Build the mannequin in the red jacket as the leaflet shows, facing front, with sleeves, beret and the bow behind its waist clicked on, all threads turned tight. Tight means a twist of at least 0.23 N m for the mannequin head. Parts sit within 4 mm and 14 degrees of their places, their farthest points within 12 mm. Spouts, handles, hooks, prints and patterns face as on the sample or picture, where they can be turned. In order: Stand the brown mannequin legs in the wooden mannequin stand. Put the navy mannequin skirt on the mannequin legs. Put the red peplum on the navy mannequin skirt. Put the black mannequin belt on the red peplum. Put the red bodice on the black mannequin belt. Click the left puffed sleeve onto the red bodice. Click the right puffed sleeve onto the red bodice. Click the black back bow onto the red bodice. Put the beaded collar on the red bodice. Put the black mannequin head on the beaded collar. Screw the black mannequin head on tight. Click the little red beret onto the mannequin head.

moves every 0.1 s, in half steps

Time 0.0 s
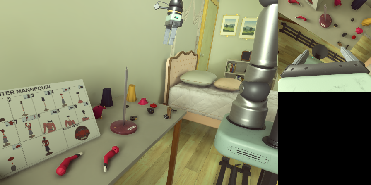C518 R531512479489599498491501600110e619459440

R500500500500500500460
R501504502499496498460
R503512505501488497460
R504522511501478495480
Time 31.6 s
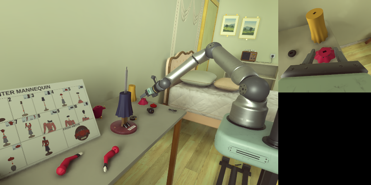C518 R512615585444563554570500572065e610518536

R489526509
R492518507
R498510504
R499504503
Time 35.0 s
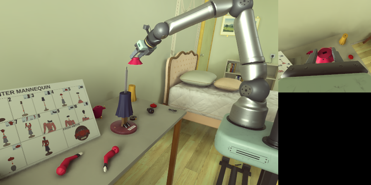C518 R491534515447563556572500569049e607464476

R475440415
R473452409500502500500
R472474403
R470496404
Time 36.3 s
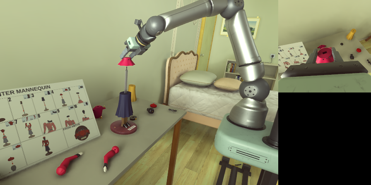C518 R481531481447563557573500568049e595467472

R500508500
R500510500
R500512500
R500514500
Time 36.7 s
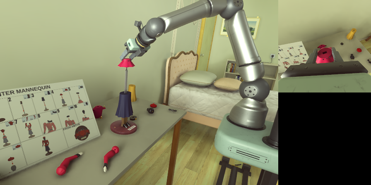C518 R481533481447563557573500568049e595467473

R500514500
hold
hold
hold
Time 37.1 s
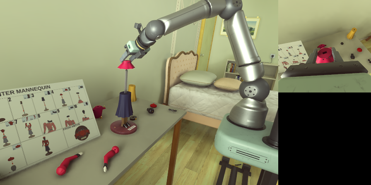C518 R481535481447563557573500568049e594467473

R500512500
R500526500
R499536498
R500542500
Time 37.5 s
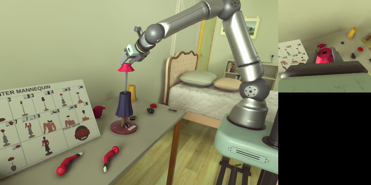C518 R481539481447563557573500568049e592468473

R499558498
R499572498e467522519
R497582499
R497582499
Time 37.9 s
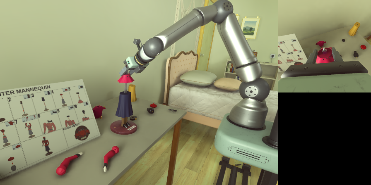C518 R482554481447563557573500568049e586472477

R499570498
R499556498
R499536498
R499524498
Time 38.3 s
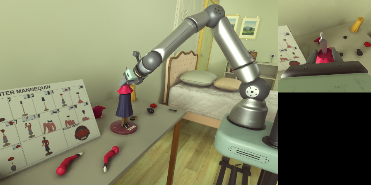C518 R481566481447563557573500568049e579477479

R499512498
hold
hold
R499500498500500500514
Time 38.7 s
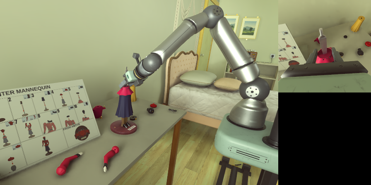C518 R481568481447563557573500568049e579477479

hold
hold
hold
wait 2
R512486489
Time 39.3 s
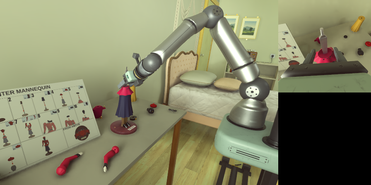C518 R481568481447563557573500568063e578477479

R526472476e525478488
R541468467497494499500e545468486
R548478470494484497500
R546498483489476493500
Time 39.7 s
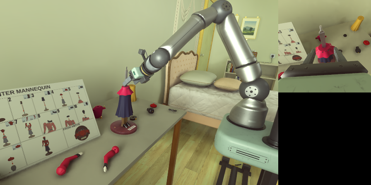C518 R489562475444565552569501572063e588471476

R537522500488470491500
R530536513488468491500
R529538514485466490500
R527538515483468491500
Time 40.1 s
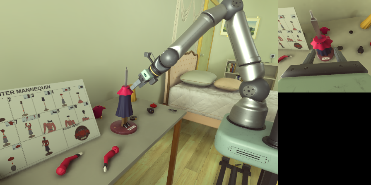C518 R497569476439573532550504586063e598467477

R527538515483468491500
R528538512484468493500
R527538515484468493500e517510538
R527542519485466495500
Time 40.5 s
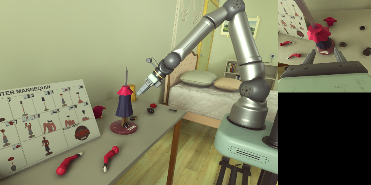C518 R503577479439579508528513595063e603468484

R526546525487466501500
R522552531489466504500
R517556538491466508500
R507560540494464510500
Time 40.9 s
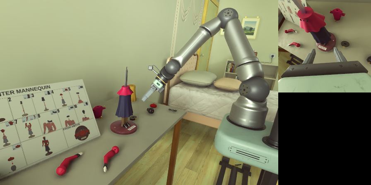C518 R507588486438577485502521598063e606478503

R499560547498466513500
R489562553502466515500
R481564559503468517500
R473564562505470518500
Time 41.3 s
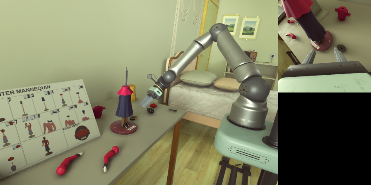C518 R505601497436570468475520595063e604494520

R470562561510472517500
R471556558514478517500
R473548550515484519500
R483532535513492515500
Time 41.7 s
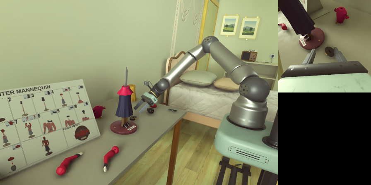C518 R499614509433564463456506590063e601511531

R491516521510498510500
hold
hold
hold
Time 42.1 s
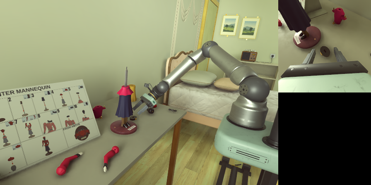C518 R498616512431563465455500589063e603516534

R500500500
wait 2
R493514495500498500495
R484528493500496500500
R483534491500494500500
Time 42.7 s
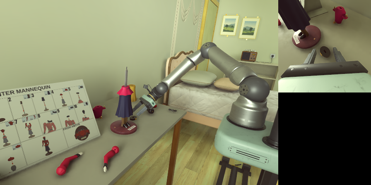C518 R496619511431563464454500589058e601518534

R485532490
R486526492
R490520494
R495510496
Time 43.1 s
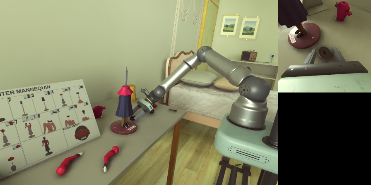C518 R493625510432563463452500588058e597524535

hold
hold
hold
R501500502500498500483
hold
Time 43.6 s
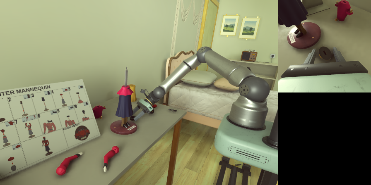C518 R493625510432563462452500588046e597524535

R500500500500500500500
hold
hold
hold
R498480501
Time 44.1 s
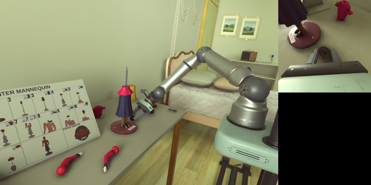C518 R493625510432563462452500588042e597524535

R498456501
R500434496
R498422492e508434474
R495410487
